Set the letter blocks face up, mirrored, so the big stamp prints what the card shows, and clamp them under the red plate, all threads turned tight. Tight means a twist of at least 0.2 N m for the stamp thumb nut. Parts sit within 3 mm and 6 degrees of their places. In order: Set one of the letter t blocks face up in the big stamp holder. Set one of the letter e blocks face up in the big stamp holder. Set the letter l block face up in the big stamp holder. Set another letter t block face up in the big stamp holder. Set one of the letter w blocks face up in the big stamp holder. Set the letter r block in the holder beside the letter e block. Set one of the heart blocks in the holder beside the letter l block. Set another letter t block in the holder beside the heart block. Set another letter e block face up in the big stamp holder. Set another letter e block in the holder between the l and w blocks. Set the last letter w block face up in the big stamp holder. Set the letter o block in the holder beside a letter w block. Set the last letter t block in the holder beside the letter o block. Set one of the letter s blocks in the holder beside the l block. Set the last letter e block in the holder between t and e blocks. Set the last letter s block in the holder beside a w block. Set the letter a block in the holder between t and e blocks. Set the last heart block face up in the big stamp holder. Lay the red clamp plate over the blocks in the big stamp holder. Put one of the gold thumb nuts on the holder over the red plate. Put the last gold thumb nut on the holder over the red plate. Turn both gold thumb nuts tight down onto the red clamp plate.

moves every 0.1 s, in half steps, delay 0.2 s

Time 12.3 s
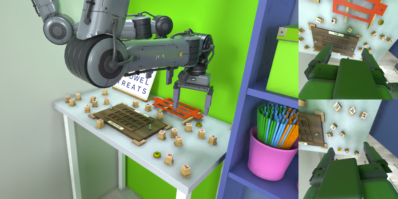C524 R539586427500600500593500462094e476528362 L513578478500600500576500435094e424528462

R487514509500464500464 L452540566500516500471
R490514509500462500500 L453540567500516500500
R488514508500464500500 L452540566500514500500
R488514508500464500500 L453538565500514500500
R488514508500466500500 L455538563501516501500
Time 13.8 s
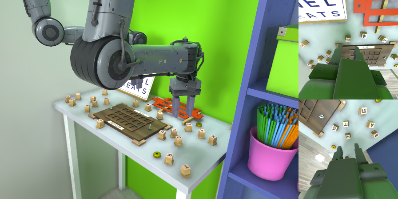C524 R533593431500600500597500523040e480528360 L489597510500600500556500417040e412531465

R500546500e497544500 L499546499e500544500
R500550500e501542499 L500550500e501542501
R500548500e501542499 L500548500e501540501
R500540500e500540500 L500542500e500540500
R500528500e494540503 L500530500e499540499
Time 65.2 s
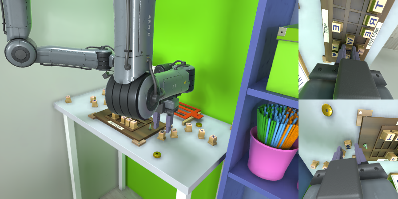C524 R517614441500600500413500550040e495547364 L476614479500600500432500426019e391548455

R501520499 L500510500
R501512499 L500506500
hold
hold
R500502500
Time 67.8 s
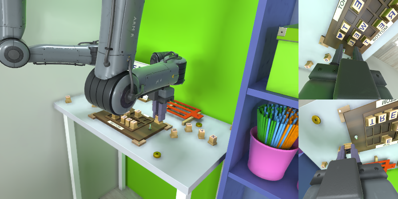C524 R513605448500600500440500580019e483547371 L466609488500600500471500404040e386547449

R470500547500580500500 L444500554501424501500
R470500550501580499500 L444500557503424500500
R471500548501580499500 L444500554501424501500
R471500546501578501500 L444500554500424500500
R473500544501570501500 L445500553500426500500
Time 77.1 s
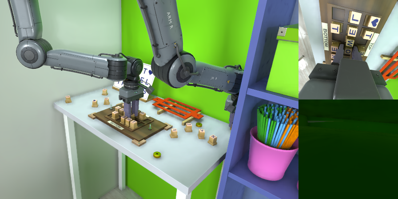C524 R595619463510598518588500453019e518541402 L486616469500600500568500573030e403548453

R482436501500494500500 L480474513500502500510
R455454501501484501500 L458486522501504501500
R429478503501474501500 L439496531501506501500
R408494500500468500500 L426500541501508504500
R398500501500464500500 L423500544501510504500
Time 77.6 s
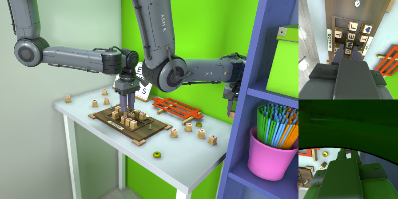C524 R588606463508598519592500461019e512544400 L480609473500600501570500572030e398548460

R397502503500462500500 L425500545503510503500
R395502501499460501500 L422502545504508502500
R394500503499460501500 L422502545506508503500
R394500503500462500500 L422500545504510504500
R394502503501462501500 L422498548504510504500
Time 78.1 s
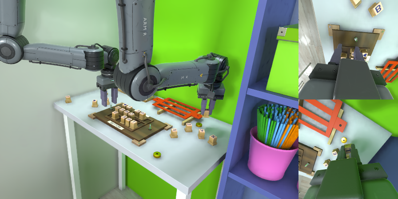C524 R560605463501598520600500496019e494547392 L459609485497600503575500566040e381546459

R395502501501462501500 L420500543504510504500
R395500501500462500500 L420502543506508503500
R395500501500462500500 L425500545506508503500
R397500503499462501500 L425500545506510503500
R395500504499462501500 L423500546506510503500
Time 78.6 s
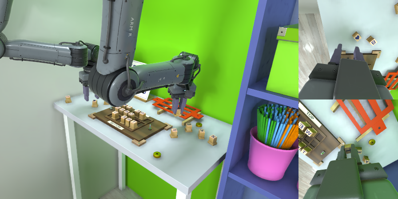C524 R531605464494598520595499532019e481547382 L437609497494600508581500559040e368542449

R395500501500462500500 L422500545506508503500
R397502500501462501500 L422500545504508504500
R407500502501464501500 L425500545503508503500
R416500504501470501500 L429500544504508502500
R443512500500480500500 L444506530504508502500
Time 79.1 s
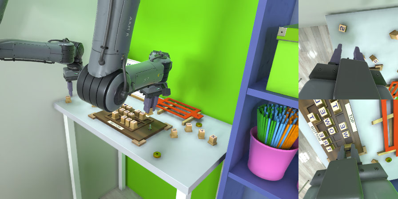C524 R502605464487598516577500563019e477546373 L415609510492599512586500551040e370539432

R470526500499488501500 L460510521
R489534502 L480516513503502503500
R496538501 L494520508
R501528499 L500518500
R501512499 L501510499
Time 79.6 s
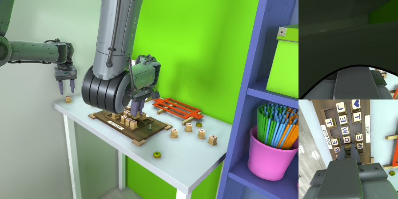C524 R491610465485598514568500574019e480546371 L404611516492599515588500547040e382539424

hold
L500500500
R500500500
hold
hold
R501502501 L500504500
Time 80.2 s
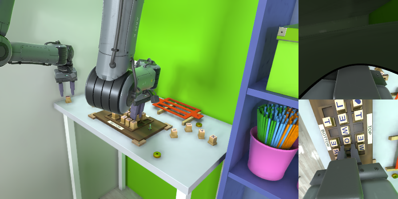C524 R491614464484598514568500573019e482547370 L404614516491598515588500547040e383540425

R503504500 L501510501500502500500
R501506499 L503520500
R501508499 L503526500
R500510500e500500497 L500522500
R500508500e499500496 L499514501
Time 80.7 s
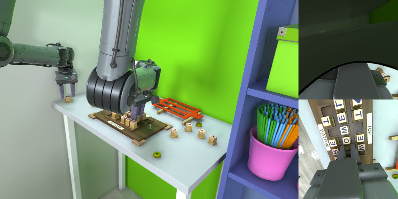C524 R491615464484598514568500573019e482547371 L404617516492598515589500546040e384540425

Re500500497
L500502500
R500502500
hold
R500502500500500500511 L500500500500500500460
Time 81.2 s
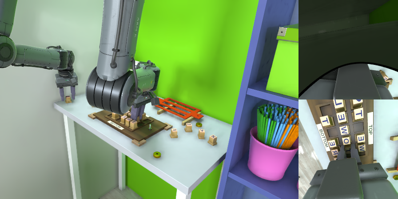C524 R491616464485598514568500573019e482547371 L404620516492598515589500546040e386540425

hold
hold
hold
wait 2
R500498500 L500498500
R500484500 L500482500
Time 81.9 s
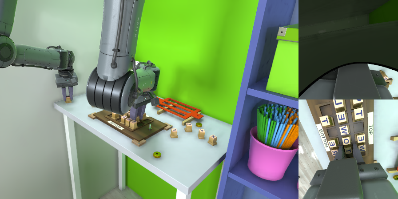C524 R491616464485598514568500573030e482547371 L404620517492598515589500546019e386541425

R500470500 L500462500
R504468499500502500500 L501446499
R511472498499504499510 L506440497499498499500
R524484497499510499500 L513458493497496497500
R540496496499516499500 L522482491494494497500
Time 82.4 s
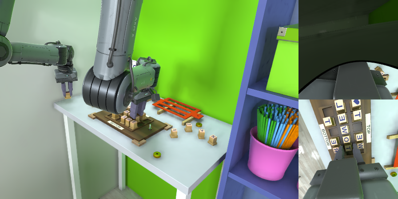C524 R492611464485598514568500573030e480546370 L404612516492598516589500546019e382539425

R548500494497518497500 L529496484494490497500
R551500494497520497500 L532498482493490495500
R553500492496520496500 L536500477493490495500
R553500492496520496500 L541500476492490494500
R554500494494520497500 L544500473490490495500
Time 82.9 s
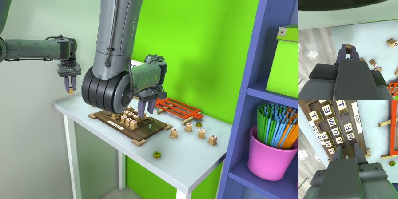C524 R502609463489598514578500562040e480546371 L410606513494599511585500552019e378539427

R551500494494520497500 L551500470492490494500
R551498494494520497500 L555500465493490495500
R553500492494520497500 L560500459493490495500
R551500494494520497500 L564502455493490495500
R551500494494520497500 L570500452496490496500
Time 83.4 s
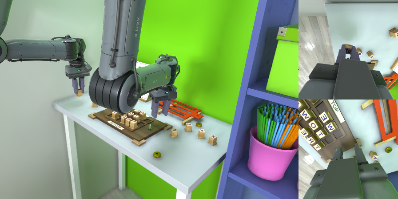C524 R515609461494599511588500548040e484547373 L422606506498600504580500559019e376540431

R553500492494520497500 L579498449501490499500
R553500492493520498500 L581498447504490502500
R551500494493520498500 L585500441505490506500e486510621
R551498494494520497500 L589500437508490509500e518510638
R553500492494520497500 L580500442511490512500e551510630
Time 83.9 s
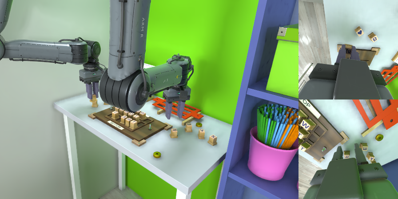C524 R530609459498600507595500530040e489548377 L441606493499600502574500567019e370542446

R550500492494518500500 L571500451511492512500
R538504495497514500500 L551508464508494509500
R524508497497510500500 L528520480504498504500
R510516496497506500500 L510530491
R501522499 L504532496500500500500
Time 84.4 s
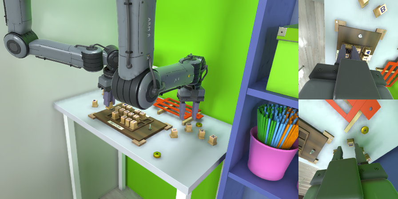C524 R544609457500600502599500511040e495548381 L463607478488599512568499574019e382544476

R500518500 L503524500
R500510500 L501512501
hold
hold
R500500500
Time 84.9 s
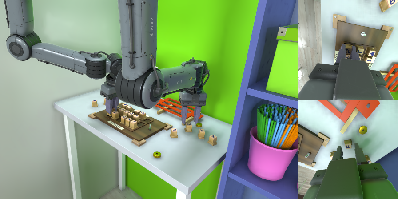C524 R546614457500600500600500509040e497548381 L464614476487598512568500574019e385546472

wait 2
R500504500 L500500500
R500510500500498500500 L499502499
R500518500 L499506499
R501524501 L499510499
R501522501 L501510499
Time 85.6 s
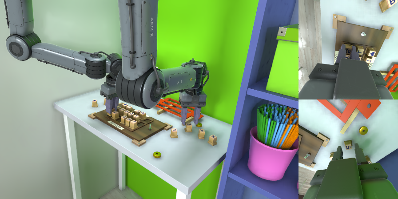C524 R546615457500600500600500509040e497548381 L464614476487598512568500574019e385546472

R500514500 L501506499
L500504500
R500502500
hold
hold
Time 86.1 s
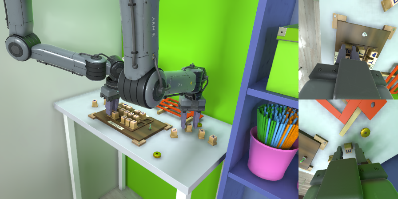C524 R546619457500600500600500510040e498548382 L464616476487598512568500574019e385546470

R500500500500500500460 L500500500500500500511
hold
hold
hold
hold
hold
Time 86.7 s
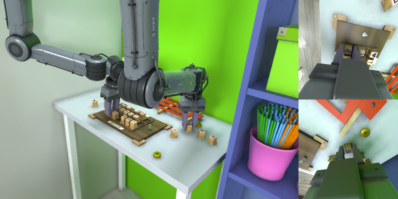C524 R546620457500600500600500510022e498548382 L464616476487598512568500574030e385546470

R500498500
R500482500 L500486500
R500462500 L500470500
R494444503500498500500 L497466511500504500500
R484436506500494500500 L493472525499510499510
R463452515499486501500 L488484549497520497500
